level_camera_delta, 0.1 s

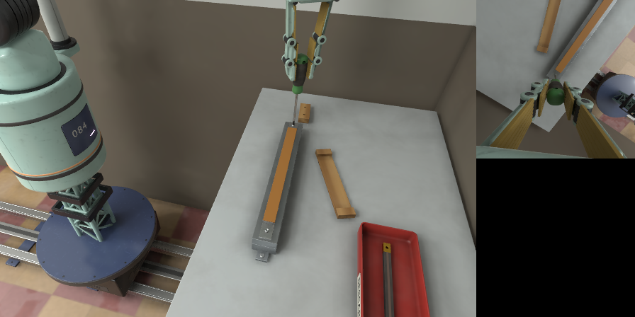R 148 380 725, 0 100 0, -98 0 -20, 32. Camera 600, 0 68 73, 100 1 0

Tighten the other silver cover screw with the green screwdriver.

R500503500500522500468
